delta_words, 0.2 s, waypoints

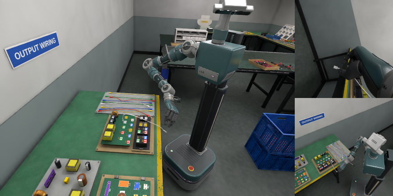R 151 624 697, -37 76 -54, 48 -34 -81, 9, tips 15 30 124, 16 64 126, 6 44 74, -10 40 66, -21 39 59. Base. Camera 1425, 3 54 84, 100 -5 0

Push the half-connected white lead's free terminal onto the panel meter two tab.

R left 5 down 16 near 7 tipnear 3 ccw 3 tipleft 2 open 1t500500500i500500500m500500499r500500500l500500500 B500500500
